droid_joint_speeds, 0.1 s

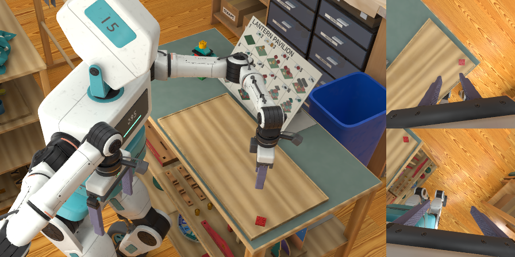R joints 133 68 -85 132 -45 110 -106, 240 -260 1063, 0 0 -100, 0 -100 0, 128. L joints 89 28 -78 85 88 -102 75, 509 138 907, -1 1 -100, 32 -95 -1, 55. Torso joints 286. Base. Camera 727 -908 2146, -28 65 -70, 91 42 3

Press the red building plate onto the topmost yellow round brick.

[0.00, 0.01, 0.00, 0.00, 0.00, 0.00, 0.00, 0.00, -0.19, -0.54, -0.13, -0.72, -0.24, 0.28, -0.47, 0.57, 0.000, 0.000, 0.000, 0.00]
